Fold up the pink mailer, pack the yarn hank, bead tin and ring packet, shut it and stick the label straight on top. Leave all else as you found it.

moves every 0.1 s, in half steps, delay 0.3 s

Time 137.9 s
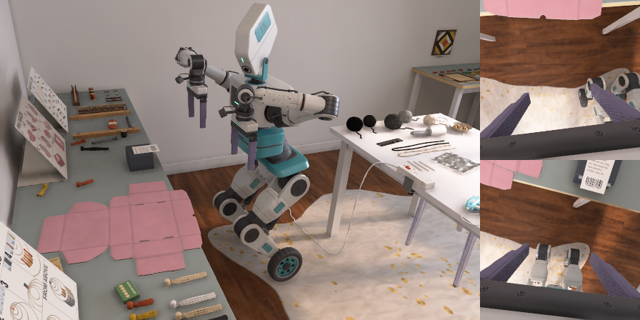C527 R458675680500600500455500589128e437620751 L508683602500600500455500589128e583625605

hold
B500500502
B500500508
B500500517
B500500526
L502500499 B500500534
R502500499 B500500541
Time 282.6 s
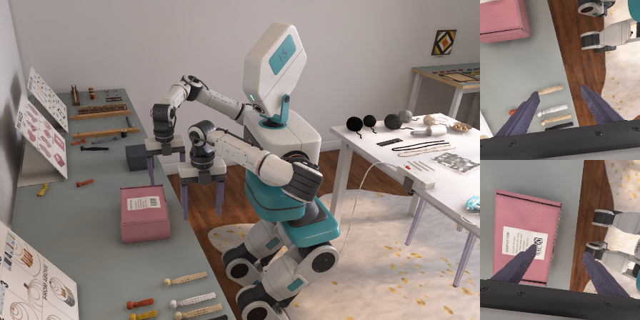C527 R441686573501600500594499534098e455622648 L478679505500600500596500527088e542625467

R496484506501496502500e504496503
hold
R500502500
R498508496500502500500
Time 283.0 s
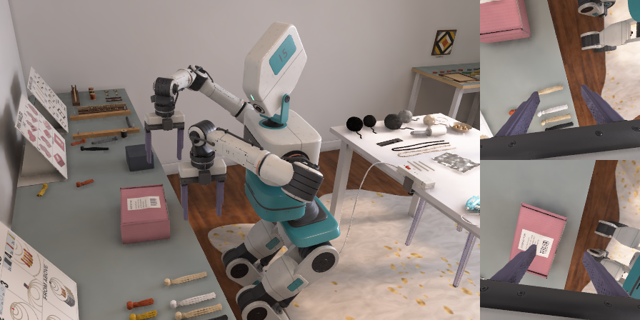C527 R438672579495600498590505543098e458617652 L478679505500600500596500527088e542625467

R500548476502510495500
R501592455503518488500
R500612449504520485500
R500608453503520488500
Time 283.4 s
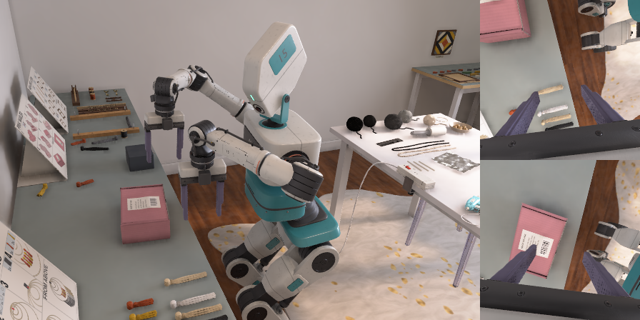C527 R438674578495600499591505542098e457619650 L478679505500600500596500527088e542625467

R500592467503514492500
R500574482501506497500
R501552493
R499530498498502501500e497506504
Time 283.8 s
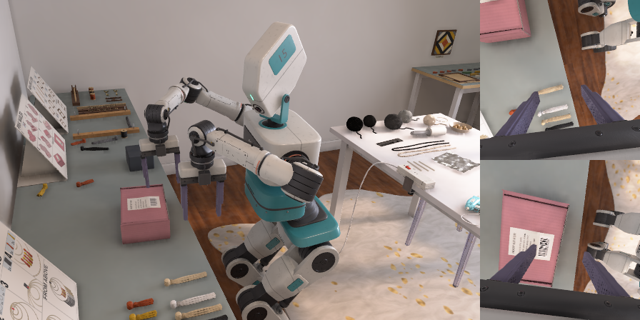C527 R438697568506600502596494528098e452630638 L478679505500600500596500527088e542625467

R500518500
R500520500
R501520502
R501520502
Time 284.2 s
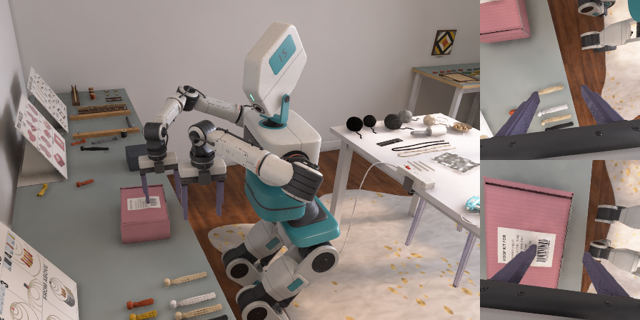C527 R438706566506600501597494525098e451632638 L478679505500600500596500527088e542625467

hold
hold
R501494502501498493500
R500466504
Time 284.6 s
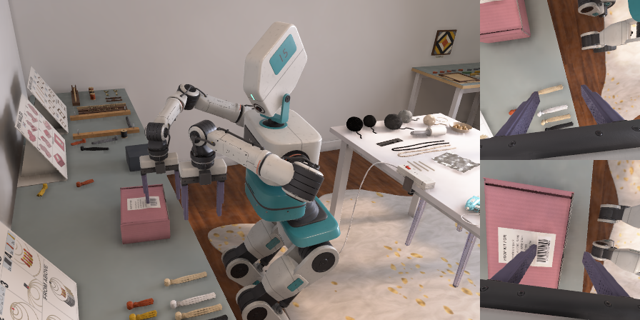C527 R438706566504600501597496525097e451632638 L478679505500600500596500527088e542625467

R501436511499496498500
R501422522499492503500
R502414532498486505500
R500408542498484510500
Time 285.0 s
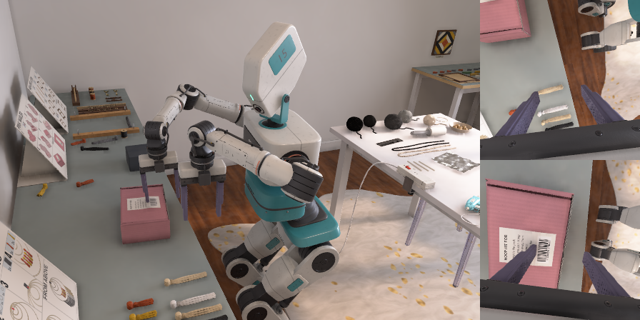C527 R437699567505600501596495527098e452630639 L478679504500600500596500527088e542625467

R500404547497482512500e523450549
R501410544496482511500
R501446526498490505500
R500484509
